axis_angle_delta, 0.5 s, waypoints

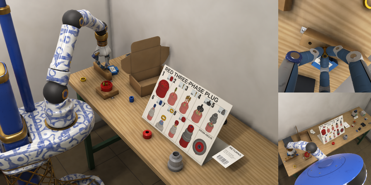R 423 342 936, 1 0 -100, -8 100 0, 7, tips 0 -11 146, 10 6 146, -10 6 146. Base. Camera -126 -1267 1980, 35 73 -59, 90 -44 -2

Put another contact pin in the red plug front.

position: -0.1 -0.3 6.1; gripper: 0.0; thumb: 0.0 0.9 -0.5; index: -1.3 -0.7 -0.8; middle: 1.3 -0.8 -0.8
base: 0.0 0.0 0.0
